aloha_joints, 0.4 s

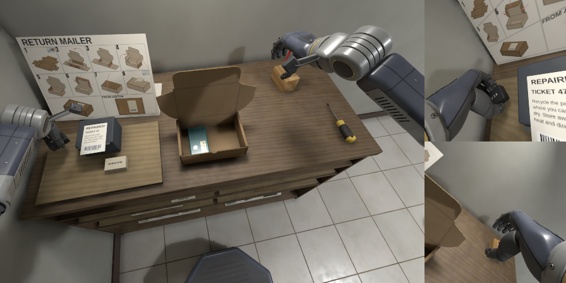R joints 45 84 -73 83 50 -58 34, 678 -226 1107, 34 -2 -94, 93 11 34, 52, tips 15 14 124, 21 80 125, 4 81 125, -12 81 122, -28 83 109. L joints 42 81 -95 38 57 -52 38, 677 499 910, -7 16 -98, -85 -52 -2, 34, tips 16 -20 124, 21 -70 125, 4 -69 125, -13 -68 122, -27 -66 109. Torso joints 594. Base. Camera 260 64 1473, 48 -11 -87, -19 -98 2
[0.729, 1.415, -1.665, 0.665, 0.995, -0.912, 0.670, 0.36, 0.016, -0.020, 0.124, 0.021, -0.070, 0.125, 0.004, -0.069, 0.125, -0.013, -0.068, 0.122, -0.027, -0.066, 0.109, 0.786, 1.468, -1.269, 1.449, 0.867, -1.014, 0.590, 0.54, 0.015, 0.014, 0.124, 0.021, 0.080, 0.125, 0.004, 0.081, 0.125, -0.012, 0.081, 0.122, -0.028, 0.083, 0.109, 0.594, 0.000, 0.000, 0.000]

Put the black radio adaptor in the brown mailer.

[0.835, 1.493, -1.647, 0.903, 1.084, -0.927, 0.520, 0.20, 0.017, -0.045, 0.118, 0.020, -0.055, 0.121, 0.004, -0.062, 0.123, -0.012, -0.064, 0.121, -0.028, -0.067, 0.109, 0.786, 1.466, -1.270, 1.449, 0.865, -1.012, 0.591, 0.54, 0.015, 0.013, 0.124, 0.021, 0.081, 0.125, 0.004, 0.081, 0.125, -0.012, 0.081, 0.122, -0.028, 0.083, 0.109, 0.595, 0.000, 0.000, 0.000]
